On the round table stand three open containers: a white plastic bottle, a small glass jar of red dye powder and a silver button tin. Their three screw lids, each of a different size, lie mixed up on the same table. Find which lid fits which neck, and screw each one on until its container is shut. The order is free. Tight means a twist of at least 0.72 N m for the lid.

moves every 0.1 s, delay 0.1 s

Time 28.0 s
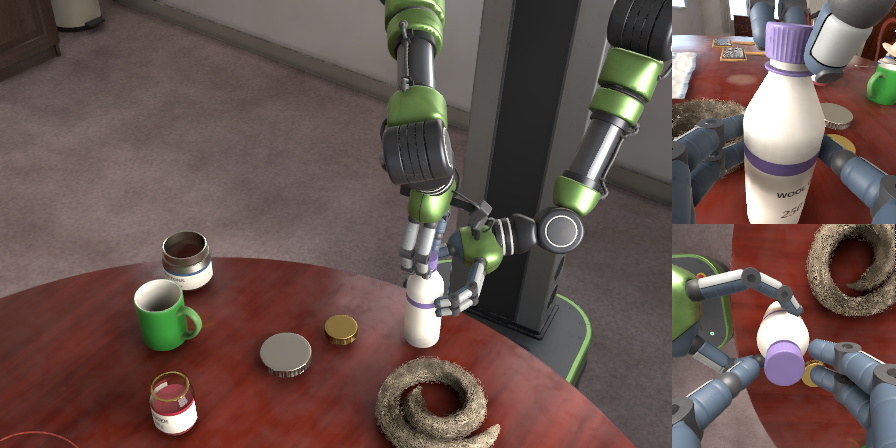C540 R533693464500600499462499408036t500473645i512526647m488527647e529606529 L534713465427521435434500575048t500531644i512466647m488466646e618630527

R500499502t500509498i500493498m500492498
R500499502500509500500t500519492i500484494m500486494
R500500501500530500500t500530485i500475490m500475490
R500499501500550500500t500527486m500478491
R500499501500562500500t500520491i500480493m500484494
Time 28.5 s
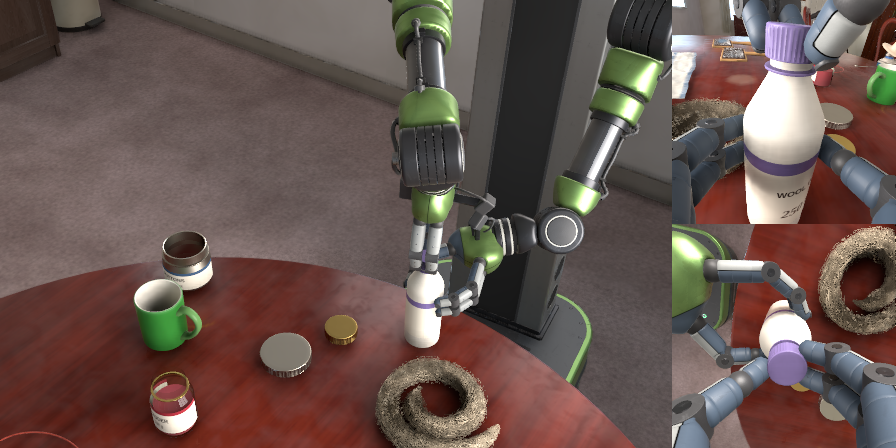C540 R533693464500600500471500404019t500482644i512520646m488517646e530605527 L534713465427521435434500575048t500531644i512466647m488466646e618630526

R501499502500567500500t500518492i500482493m500485494
R501499502500569499500t500521490i500479492m500483493
R501499502500569499500t500524488i500477491m500480492
R501499502500569499500t500528486i500474489m500478490
R501499501500569499500
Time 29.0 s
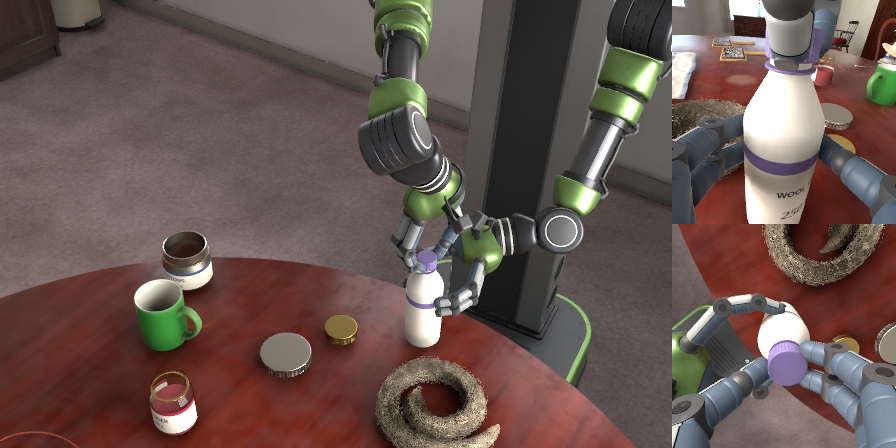C540 R533693463499600500409499459018t500483644i512520646m488517646e526614539 L534712465427521435434500575048t500531644i512466647m488466646e618630526

R501499501500570499500t500527486
R500499501499570499500
R500499501499570500500
R500499501499565500500
R500499500499558500500
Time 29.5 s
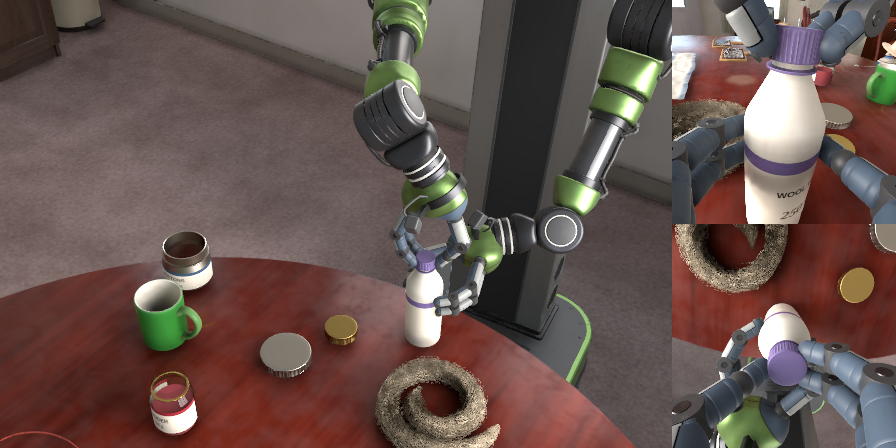C540 R533693463500600501412499547018t500483644i512519646m488517646e527624556 L534712465427521435434500575048t500531644i512467647m488467646e618630527

R500499500499549500500
R500498500499540500500
R500498500499530501500
Lt500470490i500529491m500529491
hold
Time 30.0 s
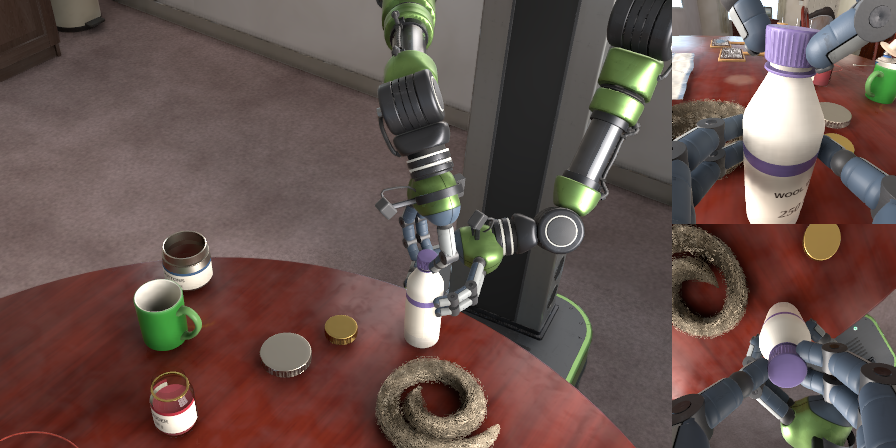C540 R533694463501600501458500591018t500482644i512518646m488518646e529627565 L534713465426521436435500576047t500530644i512466647m488466647e618630526

hold
Ri500477490m500476490
hold
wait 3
R499498502
hold
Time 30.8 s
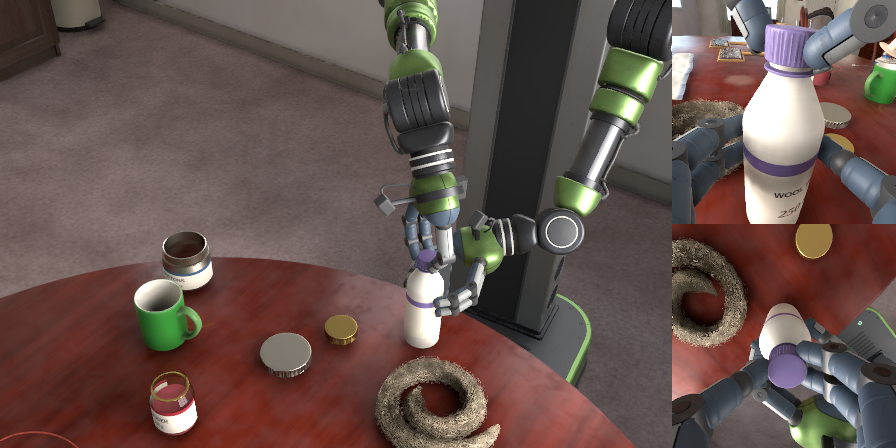C540 R533693463500600500464499593018t500482644i512518646m488519646e530627565 L534713465426521436435500576047t500530644i512466647m488466647e618630526

hold
hold
R500498502500512500500
R500498501500520500500
R500498501499520500500
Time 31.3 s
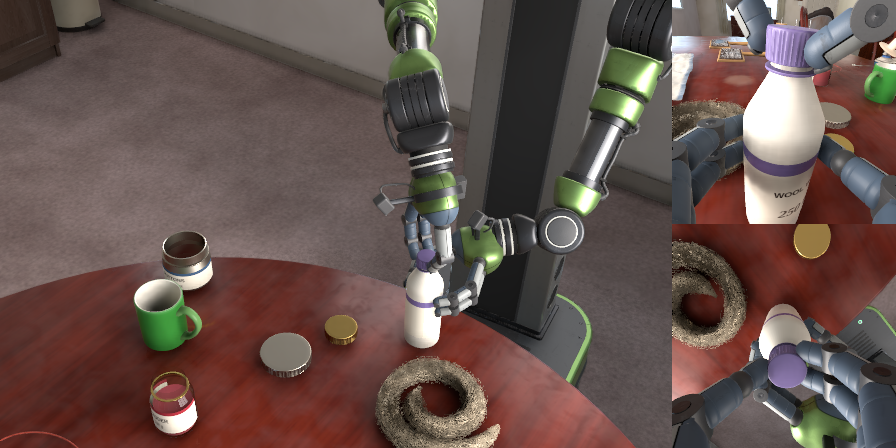C540 R533693463500600501467499595018t500482644i512518646m488519646e530627565 L534713465426521436435501576047t500530644i512466647m488466647e618630526

hold
hold
Rt500526487i500478490m500475489
hold
Ri500481491
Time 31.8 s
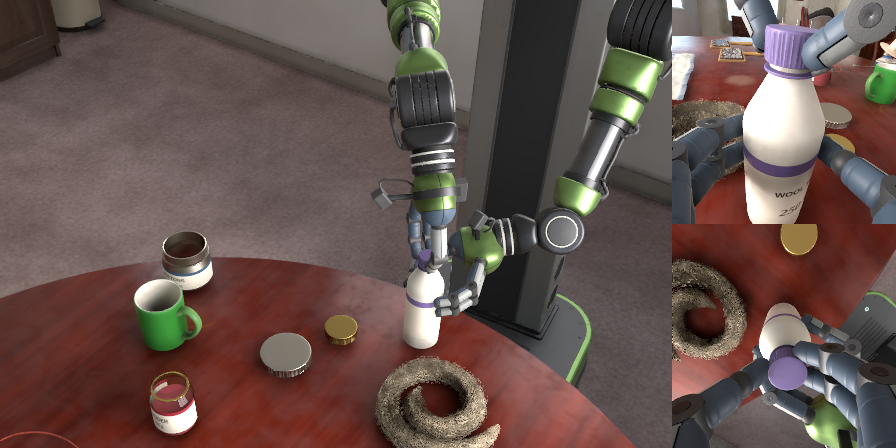C540 R533693463500600500481500598018t500482644i512516646m488520647e530627566 L534713465426521436435500576048t500531644i512466647m488466647e618630526

Rt500520491i500485494m500480492
Rt500507498i500495498m500493498
Rt500499500i500501500m500501500
Rt500498500i500502500m500502500
Rt500497500i500504500m500503500
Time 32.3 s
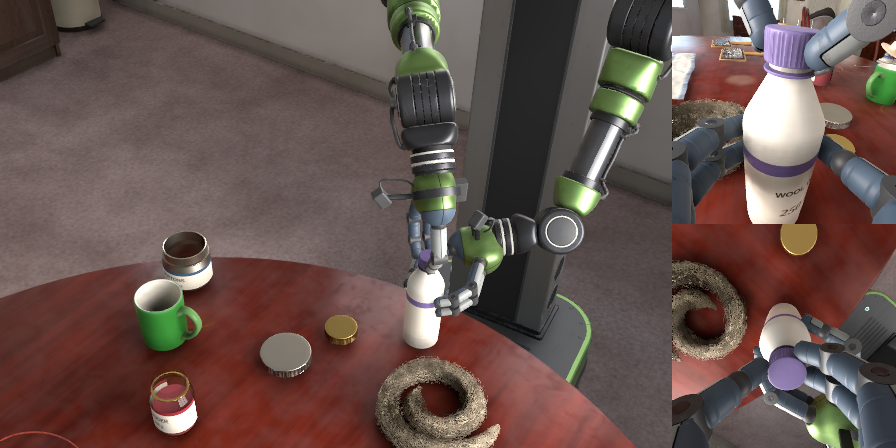C540 R533693463500600500481500598022t500480645i512517646m488522647e531627567 L534713465426521436434500575048t500531644i512466647m488466647e618630526

Rt500497500i500504500m500504500
Rt500493500i500510500m500505500
Rt500492501
Rt500495501i500506501
hold
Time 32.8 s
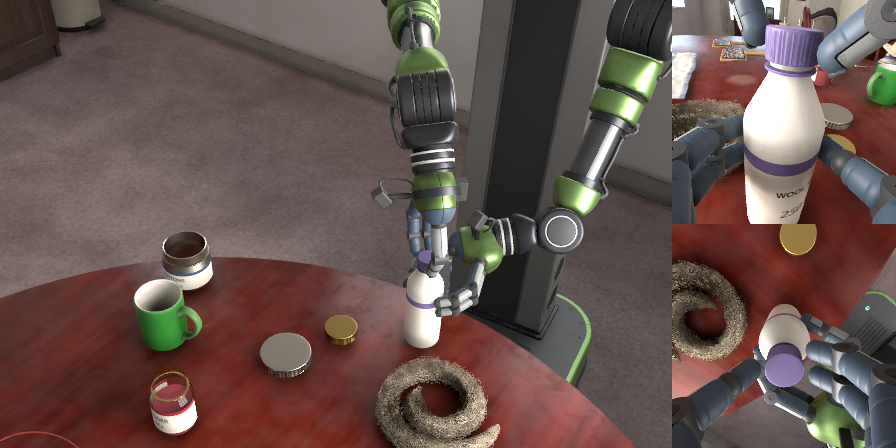C540 R533693463500600500482500598037t500472645i512526646m488527647e531627567 L534713465427521435434500575048t500531644i512466647m488466647e618630526

hold
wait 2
R500500501
hold
hold
R501500501500482500500
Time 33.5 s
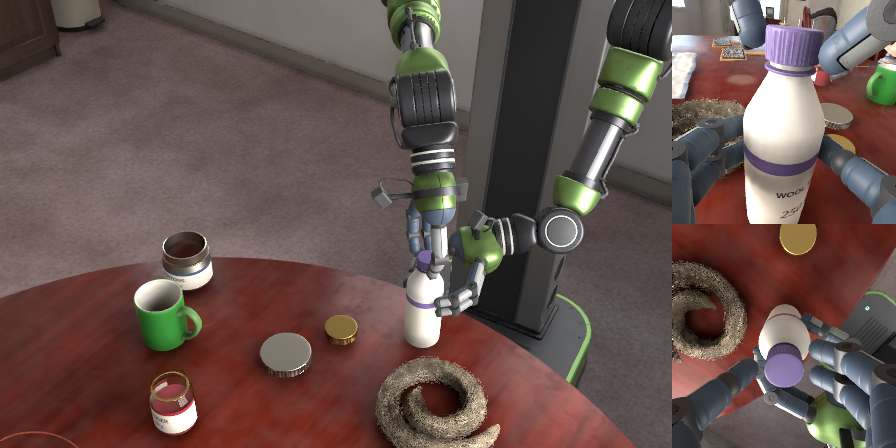C540 R533693463500600500482500598039t500471646i512528647m488527647e531627567 L534713465427521435434500575048t500531644i512466647m488466647e618630526

R501499501501464500500
R501499501500449500500
R501499501500445499500
R501499500499458499500
R501498500499474499500
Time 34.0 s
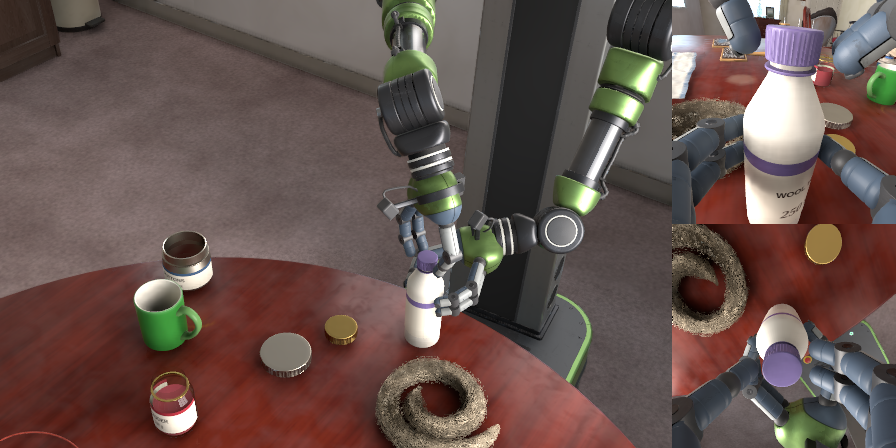C540 R533694464499600501444499583039t500471646i512528647m488527647e529626563 L534713465427521435434500575048t500531644i512466647m488466647e618630526

hold
Rt500504500i500495500m500495500
Rt500512500i500487500m500488500
Rt500507500i500494500m500494500
Rt500509497i500492498m500493498
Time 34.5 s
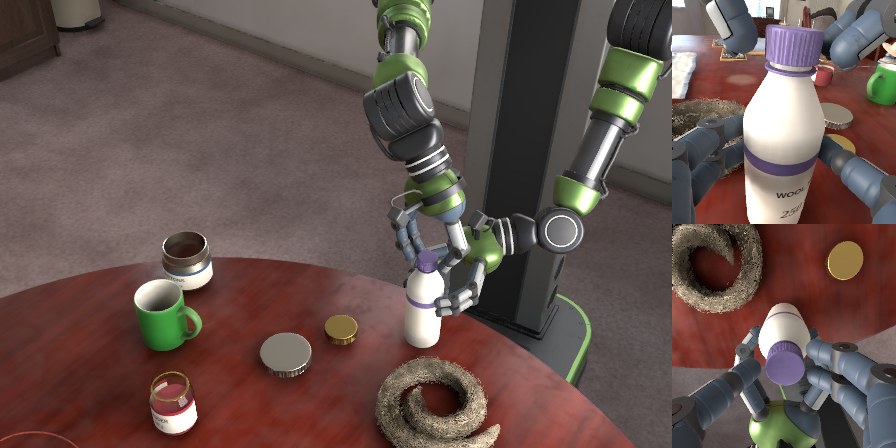C540 R533693463500600500426500568031t500475646i512523647m488523647e528625561 L534713465427521435434500575048t500531644i512466647m488466647e618630526

Rt500518492i500485494m500486494
Rt500528486i500477490m500478491
R500499501t500528486i500476490m500478491
Rt500526487i500478490m500480492
Rt500520491i500482493m500485494
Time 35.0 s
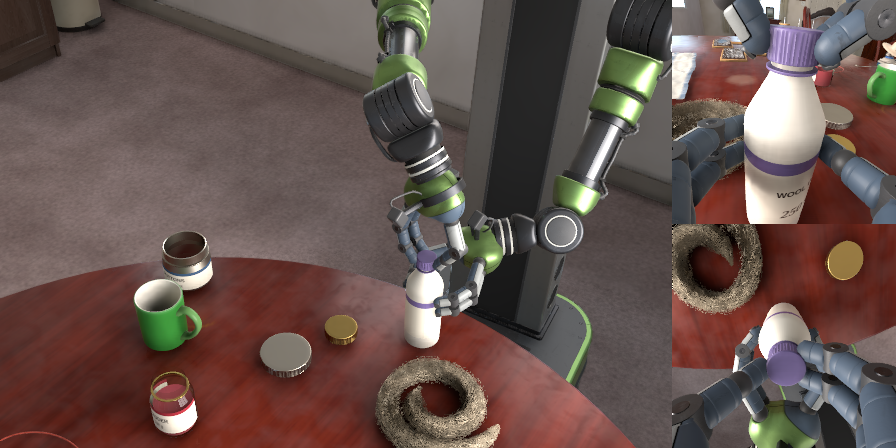C540 R533694463500600500426500568018t500482644i512518646m488517645e528625561 L534713465427521435434500575048t500531644i512467647m488466646e618630526

Rt500519492m500486495
hold
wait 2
Lt500470490i500529490
R500499501500502500500
R500499501500513500500
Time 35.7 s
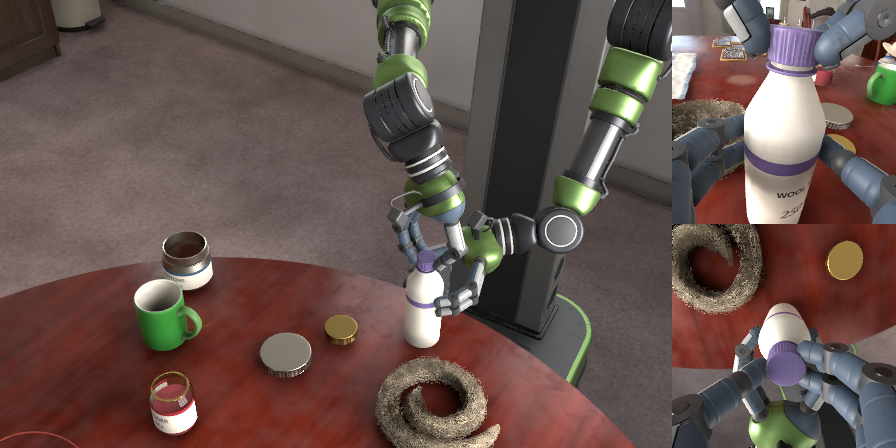C540 R533693463500600500426500568019t500481644i512518646m488517646e528625561 L534713465427521435434500575048t500531644i512467646m488467646e618630526

R500499501500526500500
R500499501500537500500
R500499500499540500500t500523490i500480492m500483493
R500499500499531500500t500525488i500478491m500480492
Rt500528485i500478490m500476489
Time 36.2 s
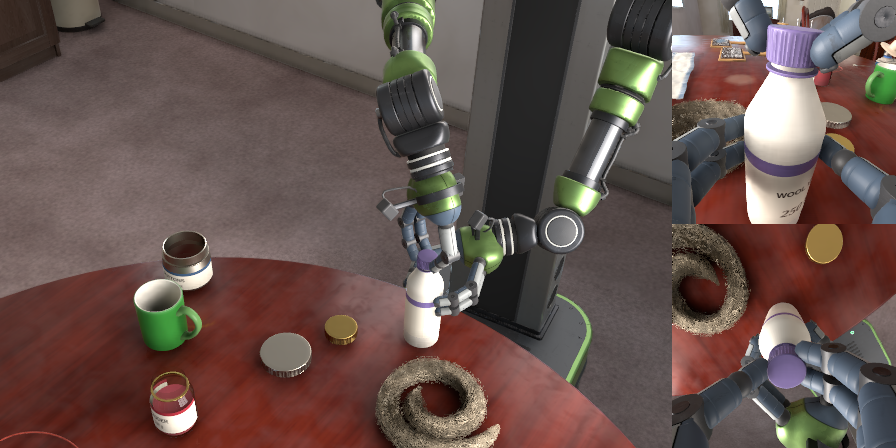C540 R533694463500600501455499589018t500482644i512516646m488519646e529626564 L534713465426521436434500575048t500531644i512467646m488467646e618630526

R501498500499509500500t500528486m500475489
Ri500480491
hold
hold
hold
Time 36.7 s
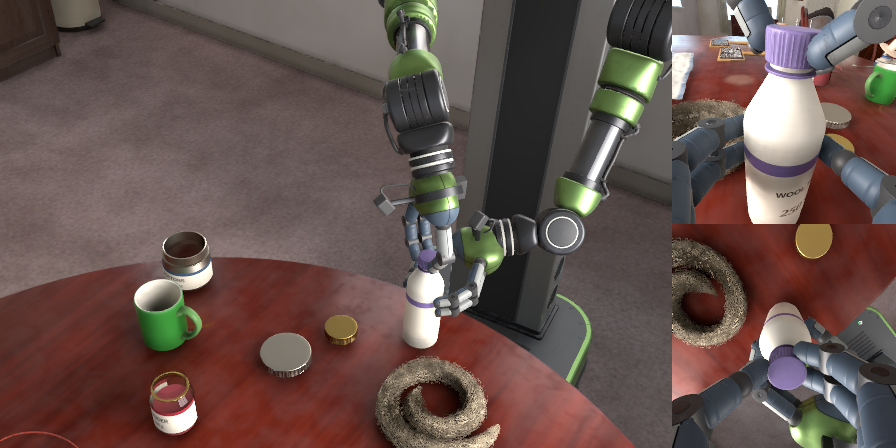C540 R533694463500600500464500593018t500482644i512516645m488519646e530627565 L534713465426521436435500576047t500531644i512467646m488467646e617630526

R500498501500501500500
hold
R500499501
hold
hold
R500498501499500500500t500514494i500490496m500486495
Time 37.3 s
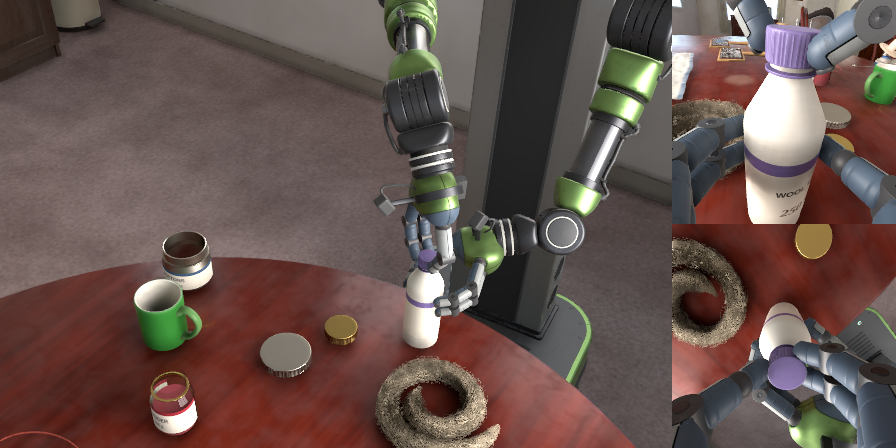C540 R533694463500600501464499593018t500482644i512516645m488519646e530627565 L534713465426521436435500576047t500531644i512467646m488467646e617630526

R501498501499498500500t500499500i500499500m500499500
R500498501499495500500t500499500i500501500m500501500
R500499501500494500500t500498500i500503500m500502500
R500499501500493500500t500497500i500504500m500503500
R501499501500494499500t500491500i500511500m500507499
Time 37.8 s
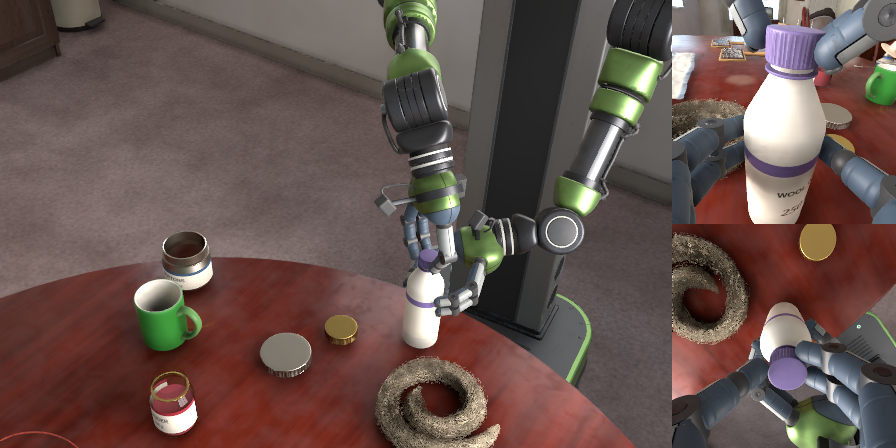C540 R533693463500600500460500591023t500480644i512517646m488522647e530627565 L534713465426521436434500575048t500531644i512467646m488467646e618630526

R500499501500495500500t500490501i500513500m500509500
Rt500493501m500506500 Lt500477494i500522494m500522494
R500499502500498500500i500505500 Lt500492499i500508499m500508499
Lt500501500i500499500m500499500
R500496501500499500500t500499500 L500500501500501500500t500502500i500498500m500498500
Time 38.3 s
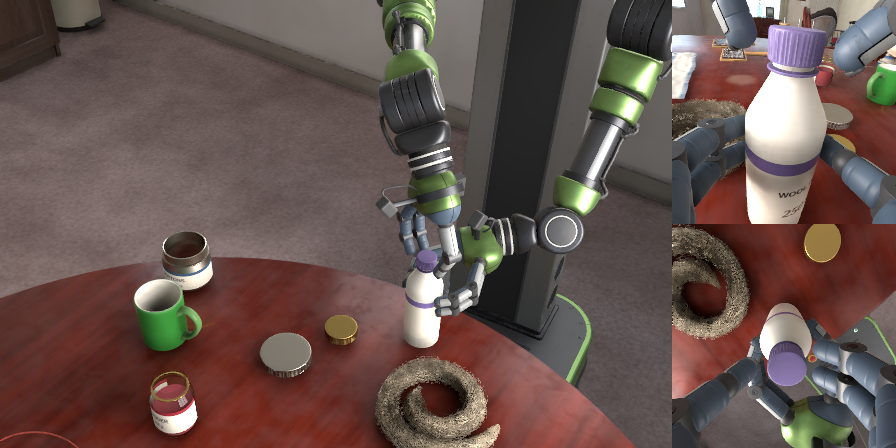C540 R533693463500600500454500589043t500470645i512531646m488530646e529627565 L534713465427521435434500575049t500533645i512467646m488467646e618630526

R500493501500499500500 Lt500502500i500497500m500497500
R498487500 Lt500503500i500496500m500496500
R495483500500498500500t500495500i500504500m500505500 L501499501500501500500t500513500i500488500m500488500
R486477498500497500500t500487500i500512500m500513500 L503498503t500512500m500490500
R476471496500496500500t500479500i500520500m500521500 L506497506i500493500m500493500
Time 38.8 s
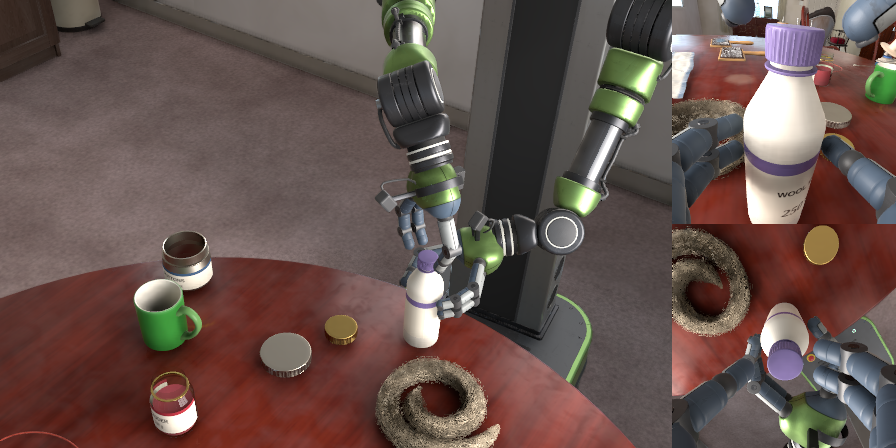C540 R533690463500600500453500588045t500468645i512531646m488530646e529627565 L534713465426521436435500576060t500538645i512461647m488461647e617630526

R462467493501494500500t500478500i500522500m500522500 L511496510t500503500
R451464490501492500500t500485500i500515500 L515494514t500504500i500497500m500497500
R441464489501491500500i500508500 L515489514499501500500t500505501i500496500m500495500
R436462487500490500500 L513484512498502500500t500504500i500497500m500497500
R433462488500489500500 L504474504498505500500t500510500i500490500m500490500
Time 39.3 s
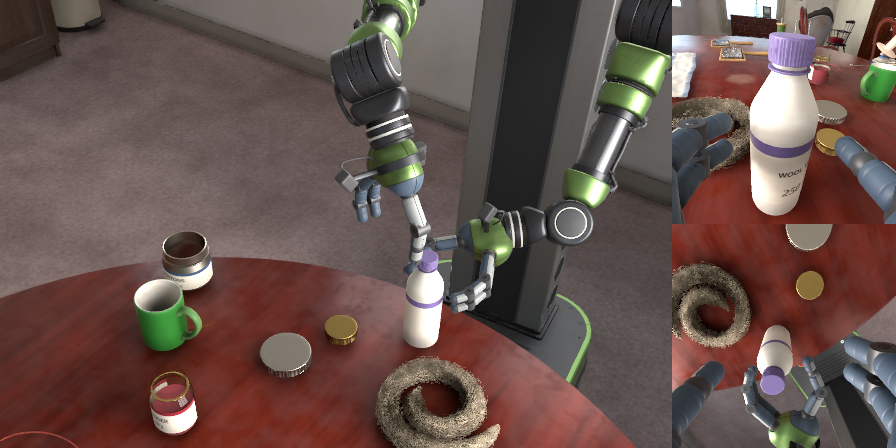C540 R519679460500600501446499584094t500444645i512555646m488555647e525625559 L538711468426521437435500576080t500549645i512452647m488452647e622631532

R432462488500489500500 L493465497497508500500t500510500i500489500m500489500
R433462489500489500500 L478455491497510500500
R436463489500490500500 L466449488496512500500
R443467491500491500500 L455448491497511500500t500502500
R453473493499492500500 L448449497497510501500
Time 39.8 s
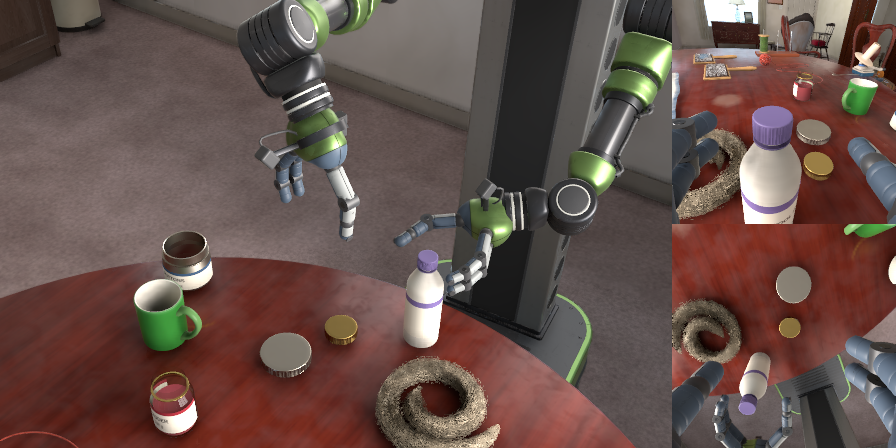C540 R491663454500600501434500575095t500443645i512555646m488556647e513618548 L532696467419519445444503583103t500560646i512441647m488440647e627631538

R467481496 L442454507498509501500
R480487498 L438459516498507502500
R490492499500498501500 L436465524499506502500
L435471530500505501500
L434475535501504501500
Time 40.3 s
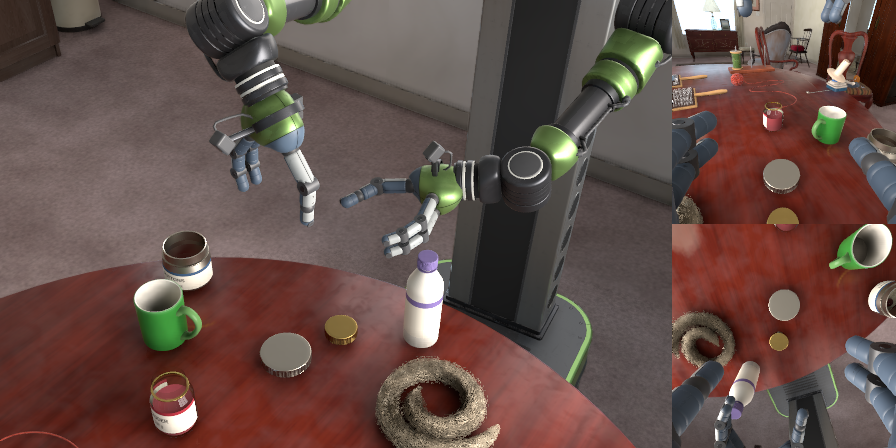C540 R480657452500600500429500571095t500443645i512555646m488556647e506612542 L512681469414517452452505588104t500561646i512440647m488440647e624631534

R500499501500500500500 L434480538501504500500
L435482540502503500500
L435482541502503500500
L436481542502503500500
L436481542502503500500
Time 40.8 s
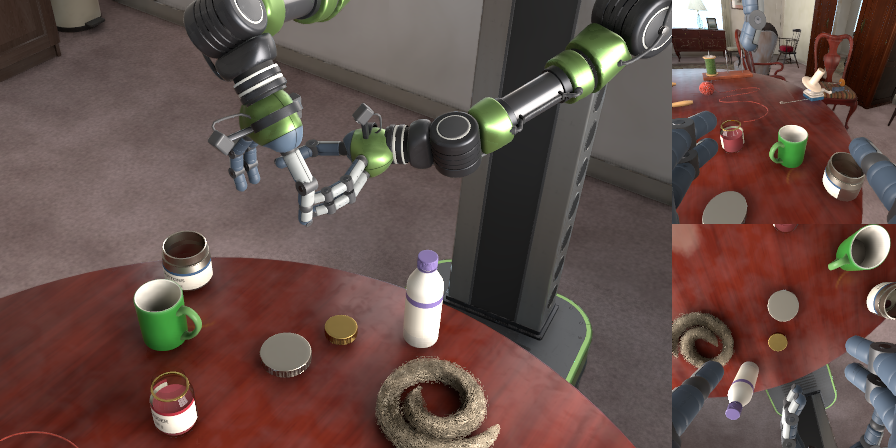C540 R480657452500600500429500570095t500443645i512555646m488556647e505612542 L486673483412517456456503590104t500561646i512440647m488440647e614630530

L436480541502503500500
L437480540502503499500
L442480537502503499500
L449482533502502498500
L461486526
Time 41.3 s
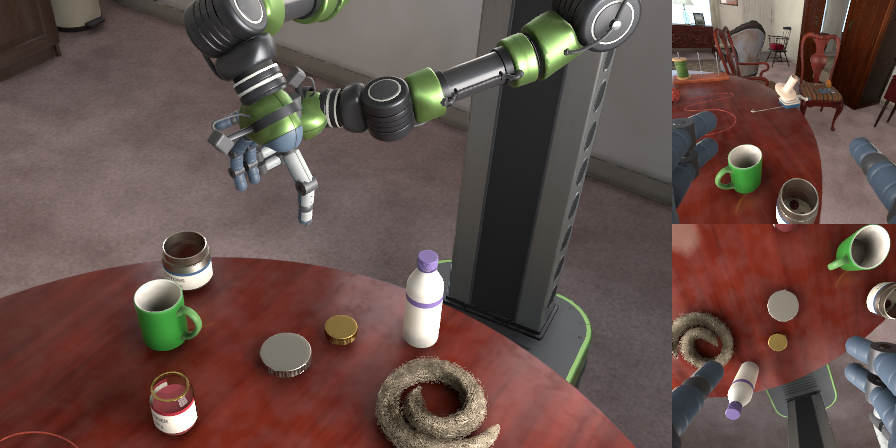C540 R479657452500600500429500570095t500443645i512555646m488556647e505612542 L459666499410519460459501591104t500561646i512440647m488440647e597626528

L472489519
L484493512
hold
hold
hold
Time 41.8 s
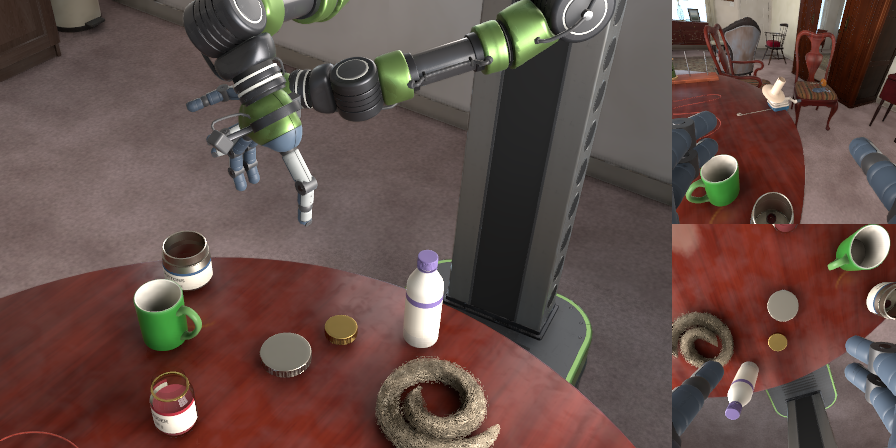C540 R479657452500600500429500570095t500443645i512555646m488556647e505612542 L450663505410521461460500592104t500561646i512440647m488440647e587622528

hold
hold
L502499500
R502499500
hold
L502498500
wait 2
L502499500
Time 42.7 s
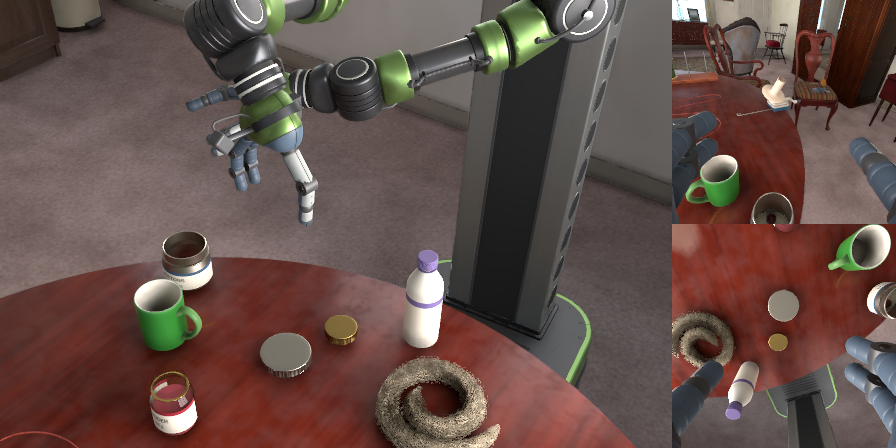C540 R480657452500600500429500570095t500443645i512555646m488556647e505612542 L450662505410521461460500592104t500561646i512440647m488440647e587622528

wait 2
R502501501 L502502500
R502505501e499506499 L501506500e498506499
R502512501e499512498 L501512501e499512499
R502518500e499519498 L501518501e499520499
R501524500e499524498 L501523501e499524499
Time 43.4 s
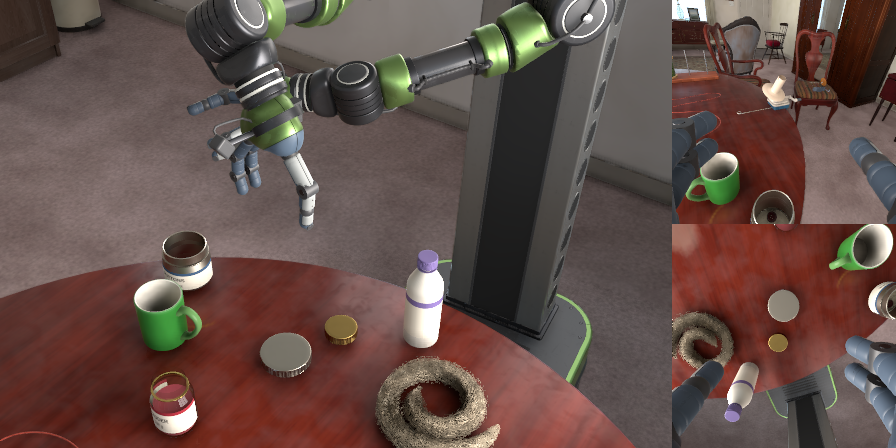C540 R480659452500600500429500570095t500443645i512555646m488556647e506613542 L450665505410521461460500592104t500561646i512440647m488440647e587624528

R501530500e499527499 L501529500e498527499
R501534501e499529499 L501534500e497528499
R501534501e499530499 L501534500e497529498
R501533501e499530499 L502533500e497529499
R501530500e499529499 L502530501e499529499
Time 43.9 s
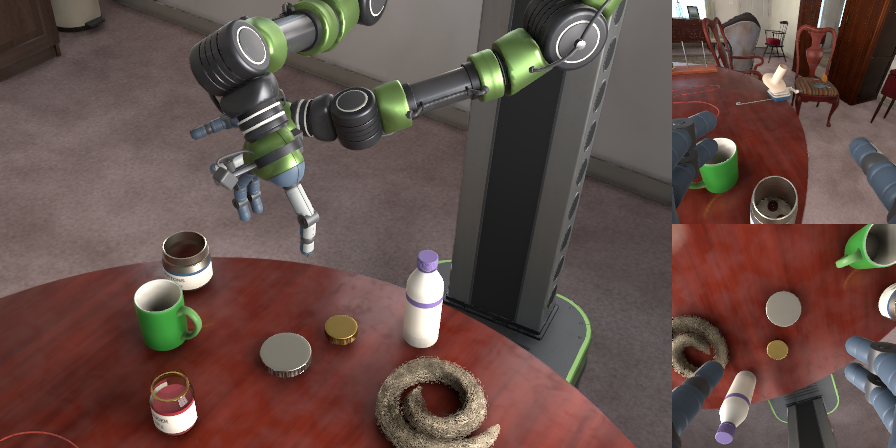C540 R480671452500600500429500570095t500443645i512555646m488556647e506624542 L450677505410521461460500592104t500561646i512440647m488440647e587634528

R502529500e499528499 L502529501e499529499
R502529500e499528499 L501529501e498528499
R502528501e499528499 L501528501e498528499
R501527501e499528499 L501527500e499528499
R501528501e499528499 L501527500e499528499
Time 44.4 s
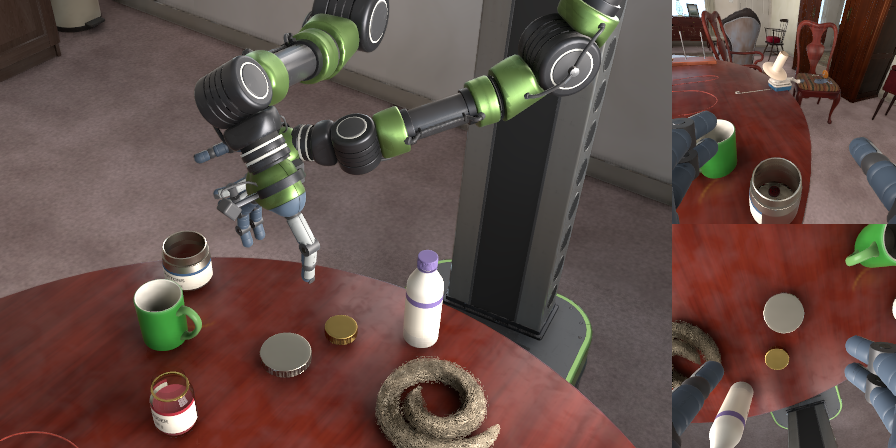C540 R480683452500600500429500570095t500443645i512555646m488556647e506635542 L450688505410521461460500592104t500561646i512440647m488440647e587645528

R501527501e499528498 L501527500e499529499
R501529500e499528498 L501528500e499529499
R501529500e499529498 L501529501e499529499
R501528500e499529498 L501528501e499530499
R501530501e499529499 L502530501e499530499
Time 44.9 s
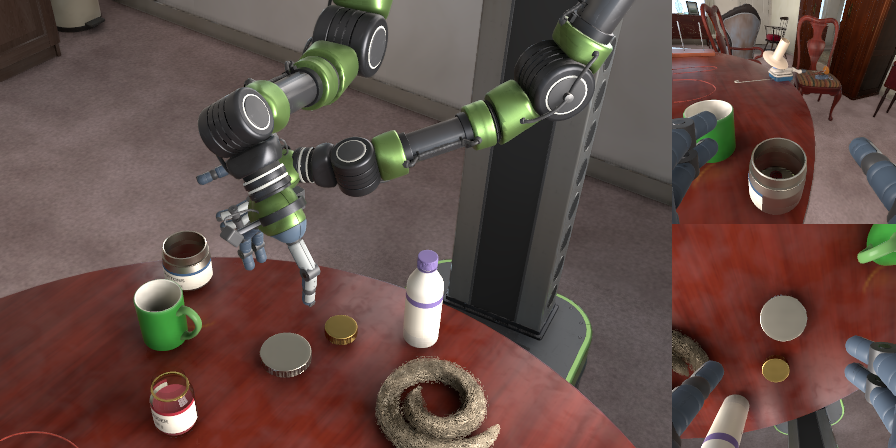C540 R480693452500600500429500570095t500443645i512555646m488556647e506646542 L450698505410521461460500592104t500561646i512440647m488440647e587656528

R501528501e499529499 L502528500e499529499
R501528501e499528499 L502528500e499529499
R501528500e499528499 L501528500e499528499
R501528500e499528499 L501528500e499529499
R501528500e499529499 L501528501e499529499
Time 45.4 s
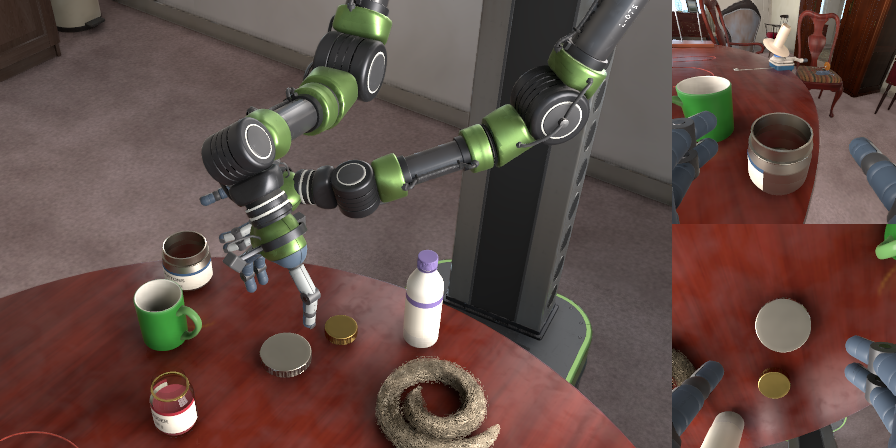C540 R480705452500600500429500570095t500443645i512555646m488556647e506658542 L450711505410521461460500592104t500561646i512440647m488440647e587668528

R501528501e500529499 L501528501e499529499
R502528501e500529499 L501528501e499529499
R502526501e499528499 L501526500e500529499
R501521500e499527498 L501521500e501529500
R501515500e499520498 L501515500e501523500
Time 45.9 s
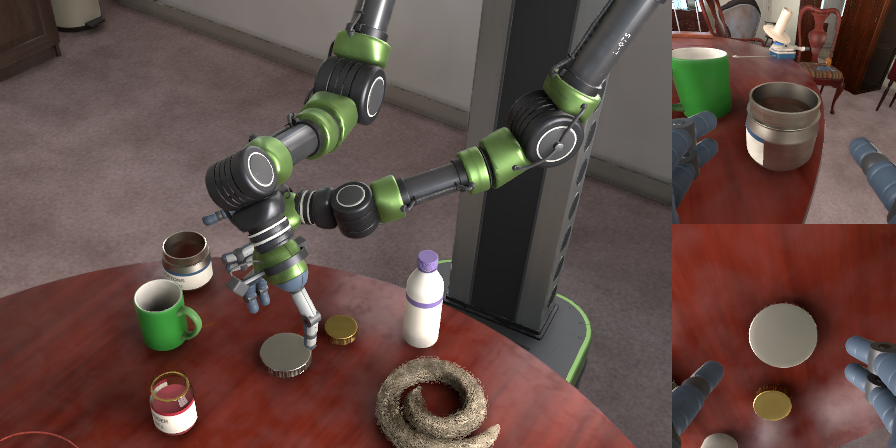C540 R480716452500600500429500570095t500443645i512555646m488556647e506669542 L450722505410521461460500592104t500561646i512440647m488440647e587679528

R501508500
hold
hold
hold
R501510501t500501500i500499500m500499500 L493503497
R501519501 L485505494
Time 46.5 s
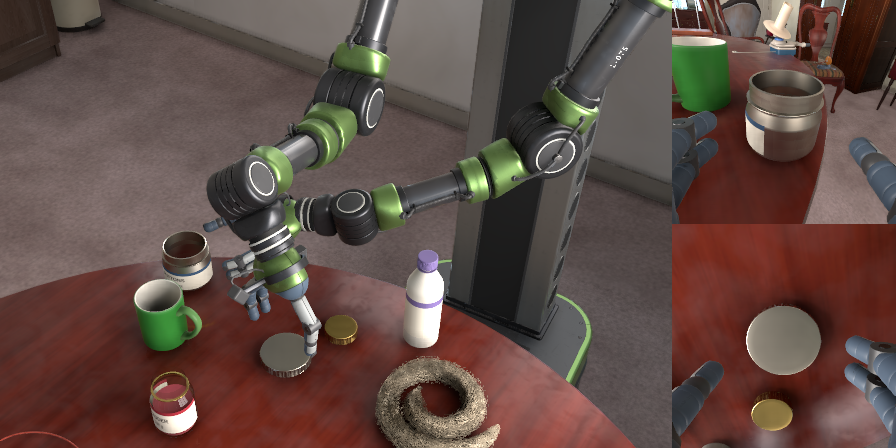C540 R480719452500600500429500570095t500443645i512555646m488556647e506674542 L450725505410521461460500592104t500561646i512440647m488440647e587685528

R501528501t500505500i500496500m500496500 L476507490
R501531500t500502500i500498500m500498500 L472508488t500496500i500504500m500504500
R501527501t500505500i500496500m500496500 L473506489t500495500i500505500
R501521501t500504500i500496500m500496500 L477504490t500495500i500505500m500505500
R501514501i500497500m500497500 L484502493t500495500i500505500m500505500
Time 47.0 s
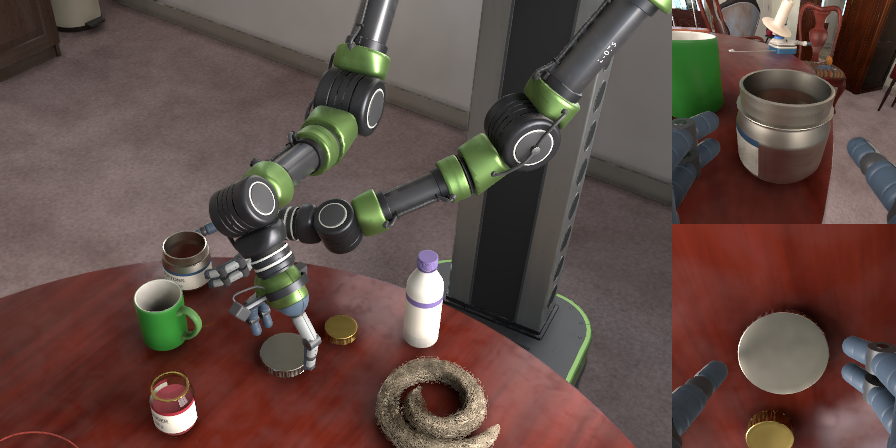C540 R480728452500600500429500570089t500447645i512553646m488553646e506675542 L442727502410520461460500592098t500558646i512443647m488443647e575678525

R501508501t500507500i500494500m500494500 L490501495t500492500i500509500m500508500
Rt500505500m500493500 Lt500488500i500512500m500512500
Rt500505500i500495500m500495500 Lt500488500i500512500m500512500
Rt500505500i500495500m500495500 L500499500t500499500i500501500m500501500
R502500500t500501500i500495500m500500501 Lt500495500i500503500m500502500
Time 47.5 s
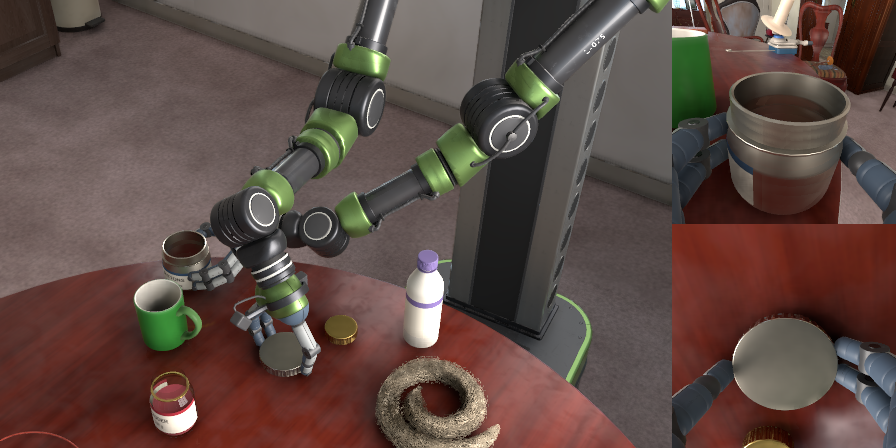C540 R480732452500600500429500570075t500453645i512546646m488546646e506675542 L437728499410520461460500592077t500547646i512454647m488454647e565670522

Rt500505500i500496500m500496500 Lt500490500i500507500m500506500
Rt500510500i500493500m500492500 Lt500486499i500510500m500510500
Rt500515499i500490500m500488499 Li500511500
Ri500489500 Lt500486498i500513499m500512499
Rt500514498i500488499m500488499 Lt500486499
hold
R501499501
R501496501
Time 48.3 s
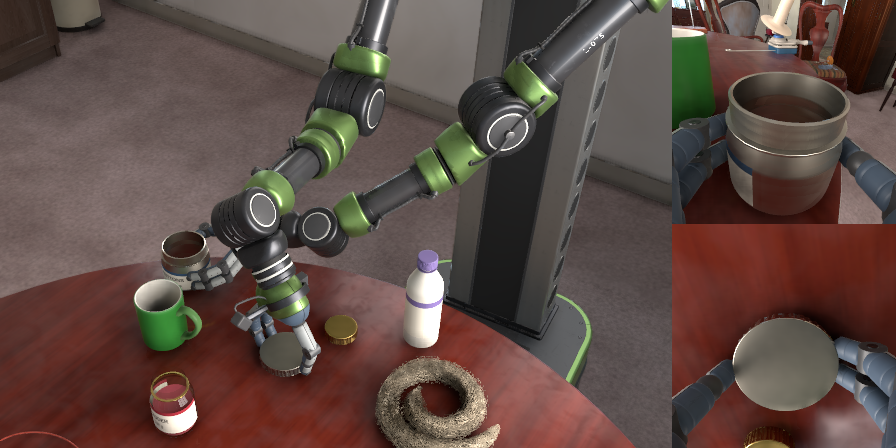C540 R480732452500600500429500570072t500456645i512545646m488545647e506675542 L437728499410521461460500592075t500546645i512454646m488454646e564669522

R501492501
R500485502
R497478504
R492472512501501500500
R485467521
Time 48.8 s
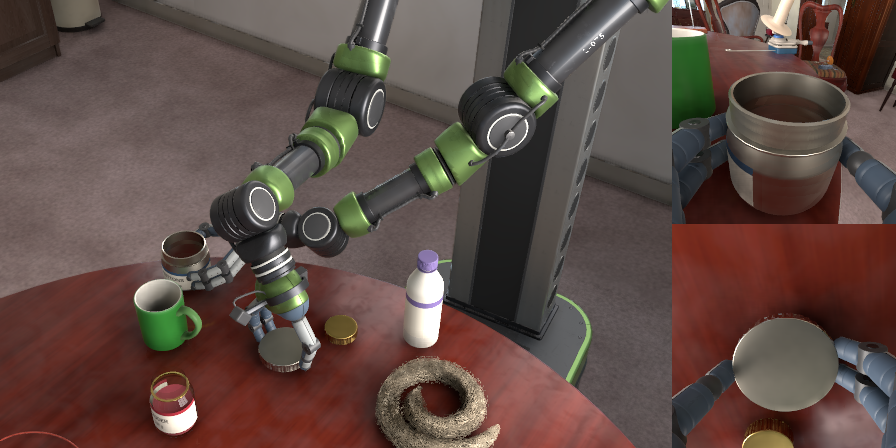C540 R480729453500600500429500570072t500456645i512545646m488545647e506675543 L437728499410521461460500592075t500546645i512454646m488454646e564669522

R475465534502502500500
R467464544502503500500
R460464551502503500500
R457465555502504500500
R453466556502504501500
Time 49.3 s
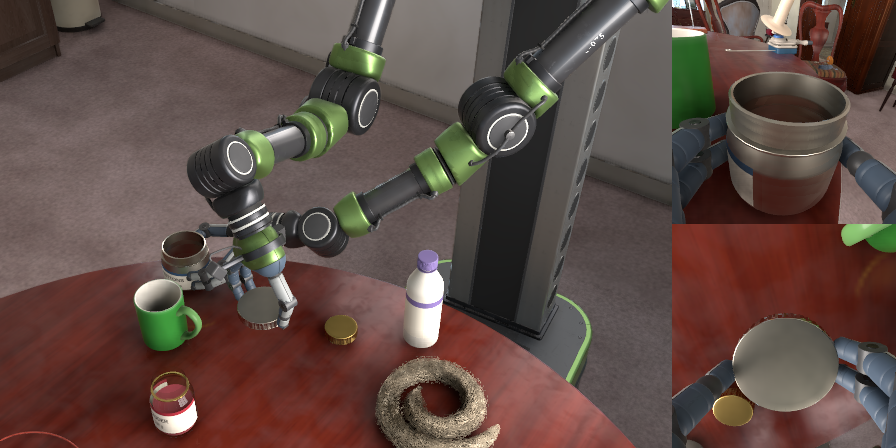C540 R470716465500600501431499572072t500456645i512545646m488545647e503678548 L437728499410521461460500592075t500546645i512454646m488454646e564669522

R451469557502504501500
R450475557501504501500
R451483557500503501500
R456492556499503501500
R464499551
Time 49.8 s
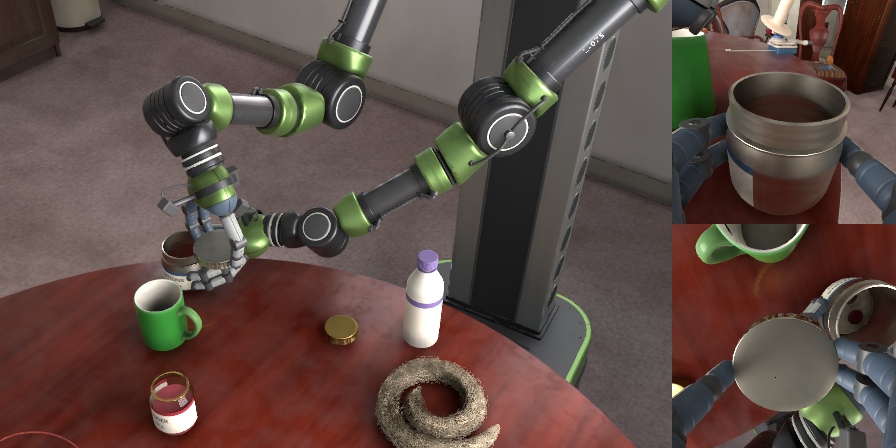C540 R451705486500600502435498576072t500456645i512545646m488545647e496679557 L437728499410521461460500592075t500546645i512454646m488454646e565669522

R476503542498502500500
R485505532
R493504520499501499500
hold
hold
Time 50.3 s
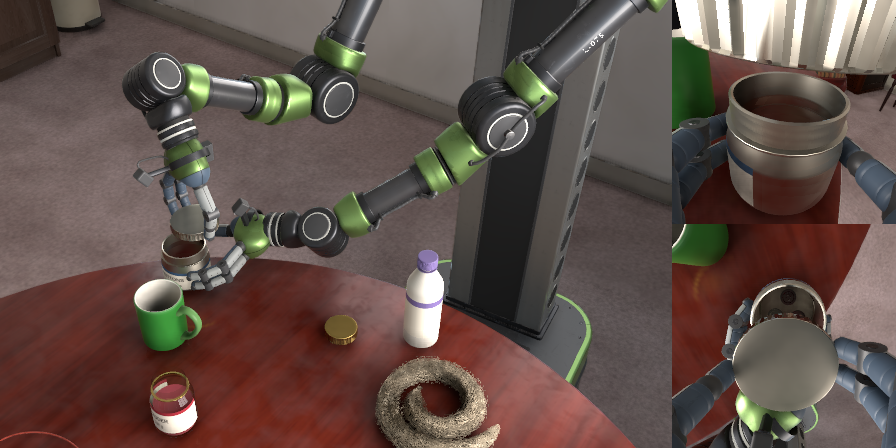C540 R440706502500600500436500577072t500456645i512545646m488545647e494681564 L437728499410521461460500592075t500546645i512455646m488454646e565669522

hold
hold
R497501497500495500500
R493504493500490500500
R488509489500487500500
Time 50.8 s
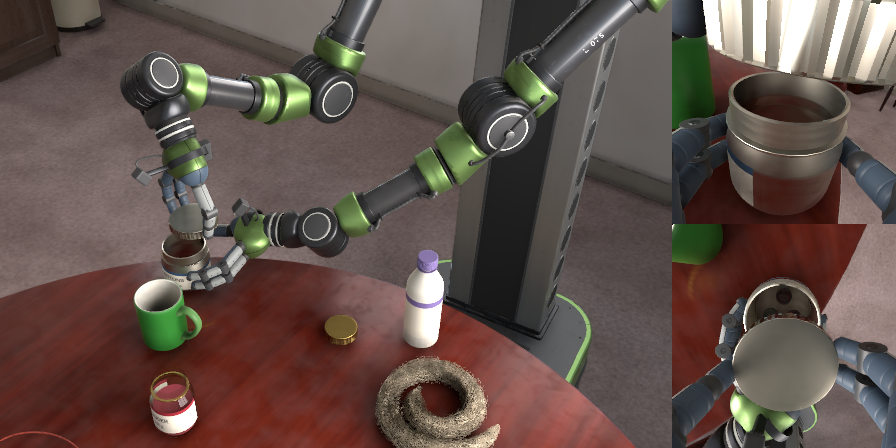C540 R440707502500600500435500576072t500456645i512545646m488545647e493681565 L437728499410521461460500592075t500546645i512455646m488454646e565669522

R487512488500487500500
R490514491500490501500
R495513494500492501500
R499513498500494501500
R501512499500494500500
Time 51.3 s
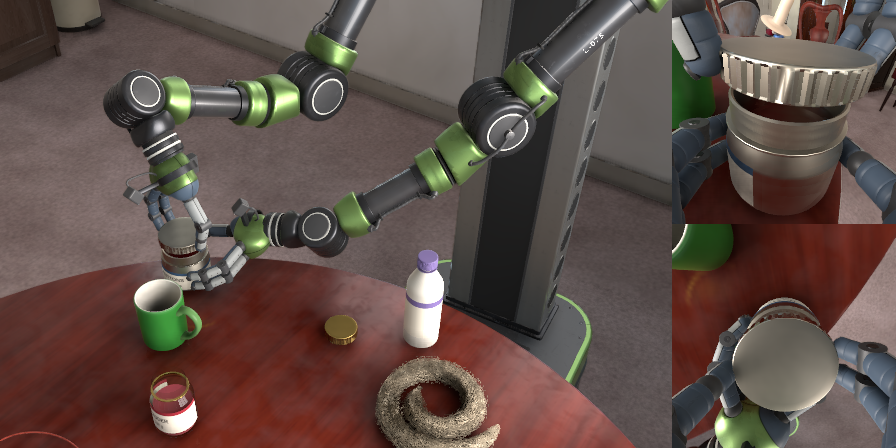C540 R436712498500600500425500566072t500456645i512545646m488545647e489678561 L437728499410521461460500592075t500546645i512455646m488454646e565670522

R501511500500494500500
R501511500500498500500
R501508500500517500500 L502499501500497500500
R501505500500540501500 L502499501500494500500
R500501501500559500500 L502498502500492500500
